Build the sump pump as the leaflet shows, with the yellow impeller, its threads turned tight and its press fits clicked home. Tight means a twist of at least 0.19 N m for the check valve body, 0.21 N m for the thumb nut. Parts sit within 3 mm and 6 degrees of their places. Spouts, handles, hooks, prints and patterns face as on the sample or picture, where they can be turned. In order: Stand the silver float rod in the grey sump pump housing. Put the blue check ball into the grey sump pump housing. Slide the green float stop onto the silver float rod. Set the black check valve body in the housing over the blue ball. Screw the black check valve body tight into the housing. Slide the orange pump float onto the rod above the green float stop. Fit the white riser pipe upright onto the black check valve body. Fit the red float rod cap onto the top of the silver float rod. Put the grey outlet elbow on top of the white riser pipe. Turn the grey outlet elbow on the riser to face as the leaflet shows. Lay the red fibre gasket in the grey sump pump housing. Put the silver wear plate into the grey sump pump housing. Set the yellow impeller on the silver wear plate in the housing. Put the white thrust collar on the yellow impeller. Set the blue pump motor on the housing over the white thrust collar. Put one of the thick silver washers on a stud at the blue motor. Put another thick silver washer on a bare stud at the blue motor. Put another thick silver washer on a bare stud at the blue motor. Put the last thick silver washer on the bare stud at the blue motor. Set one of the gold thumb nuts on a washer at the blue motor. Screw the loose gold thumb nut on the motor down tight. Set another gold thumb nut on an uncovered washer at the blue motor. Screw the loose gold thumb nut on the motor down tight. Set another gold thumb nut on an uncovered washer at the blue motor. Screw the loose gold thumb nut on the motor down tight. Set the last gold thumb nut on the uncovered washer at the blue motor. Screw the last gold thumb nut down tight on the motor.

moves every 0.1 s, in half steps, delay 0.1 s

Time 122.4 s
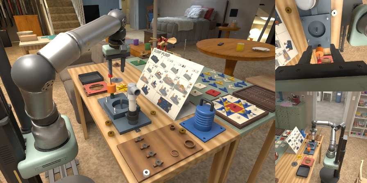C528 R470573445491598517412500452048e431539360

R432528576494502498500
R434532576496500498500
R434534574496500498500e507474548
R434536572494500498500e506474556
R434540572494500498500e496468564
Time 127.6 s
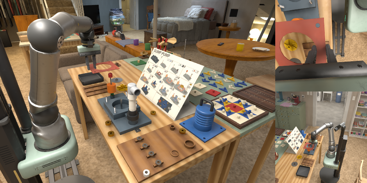C528 R434582480500600501412500453024e427521392

R561496416498498500500e520538425
R561506416e508536426
R561520416e496532430
R558536422500498500500e496536434
R552554430
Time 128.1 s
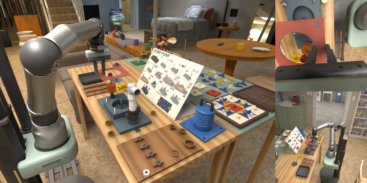C528 R450584457499600500412500452024e431532371

R544570439498498498500
R533584455
R523590469
R512578484
R504556494
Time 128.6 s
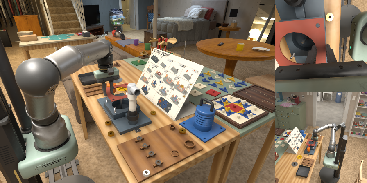C528 R460605444500600500413500451024e433542358

R500528498
R500506500
hold
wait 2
R500502500
R500508500500498500500
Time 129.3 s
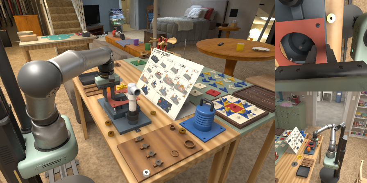C528 R460610444500600500413500451024e435543357

R500514500
R500518500
R500516500
R500510500
hold
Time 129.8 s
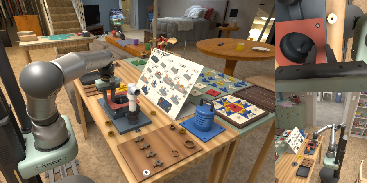C528 R460614443500600500413500450024e435544357

hold
hold
R500516500
R500532500
R500532500
R500524500
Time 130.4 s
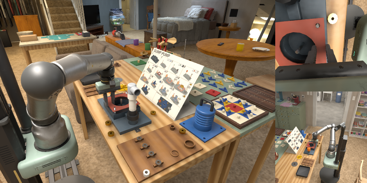C528 R460618444500600499413500450024e437544358

R500512500
R500504500
hold
hold
R500504500500500500510
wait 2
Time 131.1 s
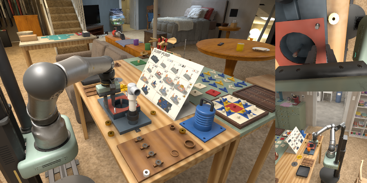C528 R460621444500600500413500450033e437544358

hold
hold
R500500500
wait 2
R506474502500502500500
R516450508
R535440525500504500500
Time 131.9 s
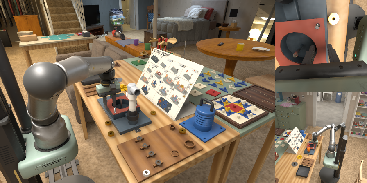C528 R461619444500600500413500451034e437544358

R555440546500508500500
R562452566500510500500
R560466580500510500500
R553478590500510500500
R543486595500512500500e547490593
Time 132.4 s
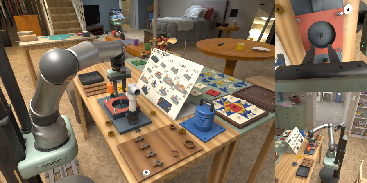C528 R475605458500600500410500457034e444538373

R535494599500514500500e547498593
R529502603500512498500e543504595
R521506605500512498500e539510595
R515510606502514498500e535516595
R507514606502514500500e529520595
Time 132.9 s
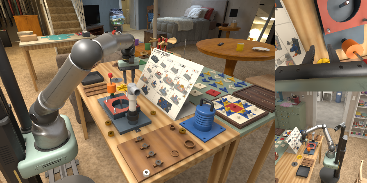C528 R484604485500600499405499468034e456538400

R499518606500514500500e525522597
R491522606500514498500e521524595
R485522604502514498500e515526592
R479524603502512500500e507530592
R473526599500512500500e501530592
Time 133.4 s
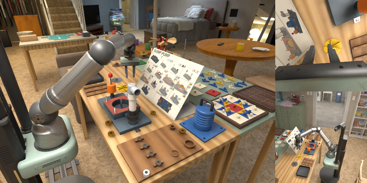C528 R483608514500600500402500481034e463544427

R463528597500512500500e495530590
R457528595502512498500e489530586
R449530591502512498500e484530582
R443530584500512500500e478528579
R436530578500510500500e476526571
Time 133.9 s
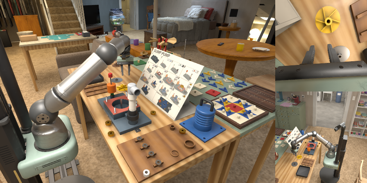C528 R474615539500600500400500491034e461553451

R430532568502508500500e474522563
R435530548502506500500e477514545
R447524530500506500500e481508529
R470512515e492506514
hold
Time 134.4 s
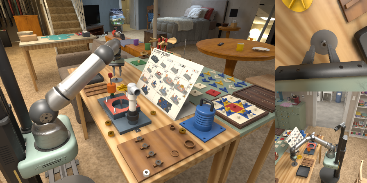C528 R455624557500600500400500500034e454558467

hold
hold
hold
R500518500
R500534500
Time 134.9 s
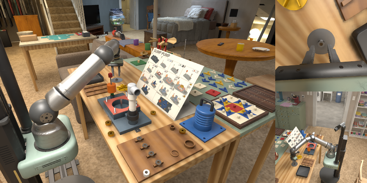C528 R454625557500600500400500501034e454559467

R500538500
R500530498
R500518500
R500506500
hold
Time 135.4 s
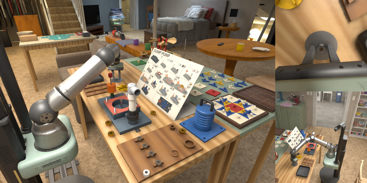C528 R454632557500600500400500501034e455561468

hold
R500500500500500498466
hold
hold
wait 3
R508476494
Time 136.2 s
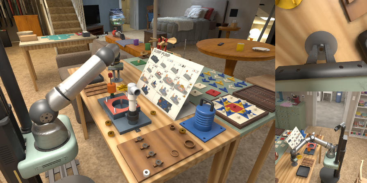C528 R454632557500600500400500501020e455561468

R518450487502504500500
R533438463502508500500
R546442437500510500500e518464438
R550448419498512502500
R547458409498512502500
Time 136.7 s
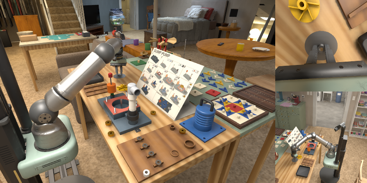C528 R462619547500600501400500507020e457554459

R543468405500514500500
R539472401500516500500e505458408
R533476399500516500500e499462408
R531478397498516500500e489460408
R525482395498516500500e481460411
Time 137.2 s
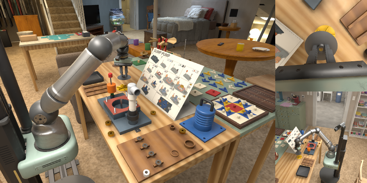C528 R473611520500600501402500521020e458542434

R523484395500516500500
R519486393500516502500
R515488392498516502500
R511490392498516500500e454472419
R507492392500516500500
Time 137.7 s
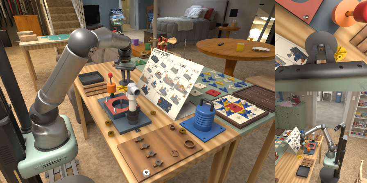C528 R478608491500600500407500536020e449531410

R503494392500514500500
R497496392498512500500e440480428
R489502392498512500500
R483508397500512502500
R478514421500508502500
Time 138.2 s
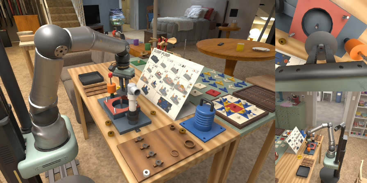C528 R477607461500600500412500547020e433525388

R482518447500506500500
R489512476
R494504492
R500500500
hold
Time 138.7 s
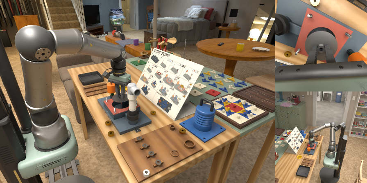C528 R474610451500600500414500551020e425524380

hold
hold
R500510500
R500522500
R500530500
R500536500
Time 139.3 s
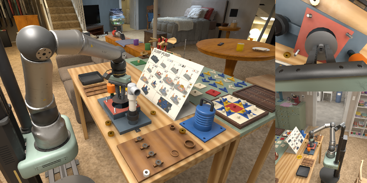C528 R474613451500600500414500551020e426525380

R502550500e526508507
R500558500
R500546500500500500500
R500530500
R500514500
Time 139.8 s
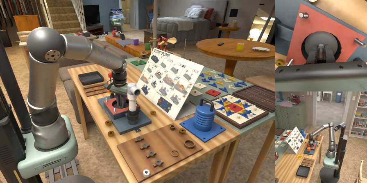C528 R474625451500600500414500550020e432526382

hold
hold
R500500500
R500500500500500500511
hold
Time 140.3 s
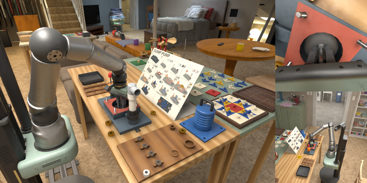C528 R474627451500600500414500551023e432526383

hold
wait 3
R500474500500500500503
R502446500
R508424504
R516418516e488496500
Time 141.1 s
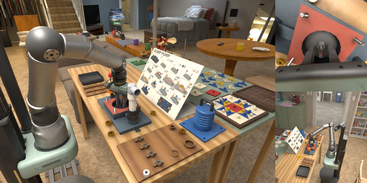C528 R474621451500600500414500551034e429525382

R529438547
R542470579
R537492599
R525502605e570520574
R515508606e568526572
